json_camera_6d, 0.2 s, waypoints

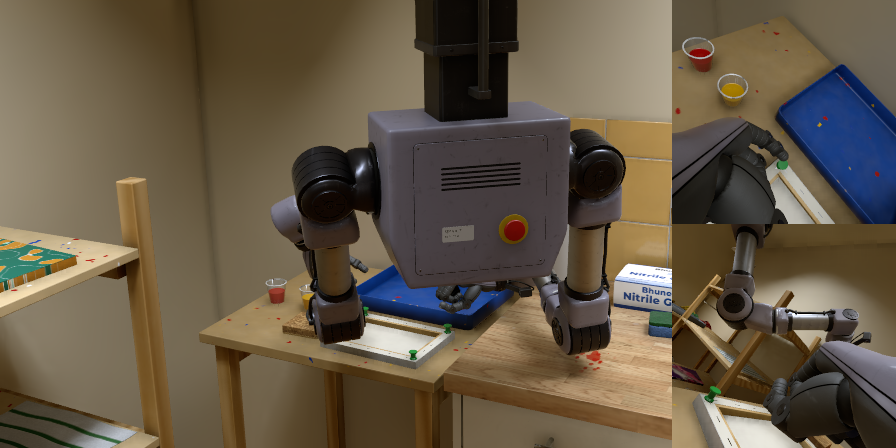R 226 192 1986, -62 79 2, -74 -58 -34, 0, tips 35 65 102, 22 42 64, 5 40 63, -11 37 59, -27 36 54. L 45 118 2076, 84 55 2, 27 -38 -88, 59, tips 15 4 124, 25 -97 125, 5 -43 74, -11 -40 66, -27 -38 60. Base. Camera 837, -4 -96 -29
{"right": {"position": [0.226, 0.192, 1.986], "rotation": [0.252, 0.226, -0.941, -0.745, -0.576, -0.337], "gripper": 0.000, "thumb": [0.035, 0.065, 0.102], "index": [0.022, 0.042, 0.064], "middle": [0.005, 0.040, 0.063], "ring": [-0.011, 0.037, 0.059], "little": [-0.027, 0.036, 0.054]}, "left": {"position": [0.045, 0.118, 2.076], "rotation": [0.476, -0.746, 0.466, 0.267, -0.382, -0.885], "gripper": 0.059, "thumb": [0.015, 0.004, 0.124], "index": [0.025, -0.097, 0.125], "middle": [0.005, -0.043, 0.074], "ring": [-0.011, -0.040, 0.066], "little": [-0.027, -0.038, 0.060]}, "base": [0.000, 0.000, 0.000]}

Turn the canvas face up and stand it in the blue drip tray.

{"right": {"position": [0.227, 0.193, 1.986], "rotation": [0.251, 0.227, -0.941, -0.744, -0.576, -0.338], "gripper": 0.000, "thumb": [0.034, 0.066, 0.102], "index": [0.022, 0.042, 0.064], "middle": [0.005, 0.040, 0.064], "ring": [-0.011, 0.037, 0.059], "little": [-0.027, 0.036, 0.054]}, "left": {"position": [0.046, 0.139, 2.081], "rotation": [0.468, -0.747, 0.473, 0.270, -0.389, -0.881], "gripper": 0.059, "thumb": [0.015, 0.005, 0.125], "index": [0.025, -0.097, 0.125], "middle": [0.005, -0.043, 0.074], "ring": [-0.011, -0.040, 0.066], "little": [-0.027, -0.038, 0.060]}, "base": [0.000, 0.000, 0.001]}
